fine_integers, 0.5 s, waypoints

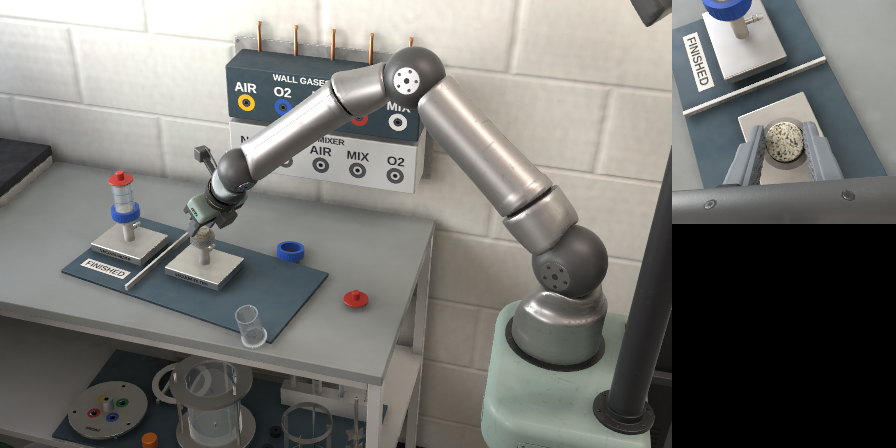R 737 -144 970, 52 -29 -81, -49 -87 0, 33. Base. Camera 130 1151 1890, 21 -81 -54, -97 -25 1
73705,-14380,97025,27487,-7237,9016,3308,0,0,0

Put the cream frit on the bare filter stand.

73687,-14442,96694,27480,-7245,9008,5208,-1,6,1
